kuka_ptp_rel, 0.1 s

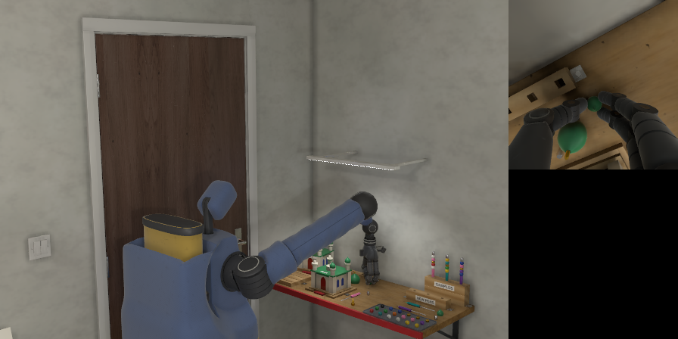R joints 116 18 -129 73 -68 32 -94, 941 -173 23, -1 0 -100, -55 -84 0, 16, tips 0 -21 177, 15 17 179, -15 18 179. Torso joints 461. Base. Camera -1581 -1869 1049, 71 69 -16, 70 -72 -1

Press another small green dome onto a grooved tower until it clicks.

PTP_REL {A1 0.02, A2 0.01, A3 0.01, A4 0.05, A5 0.00, A6 -0.02, A7 0.03}
GRIP(0.0)
SET_thumb({thumb_x 0.0, thumb_y 7.8, thumb_z -4.7})
SET_index({index_x 0.0, index_y -5.9, index_z -2.5})
SET_middle({middle_x 0.0, middle_y -5.7, middle_z -3.5})
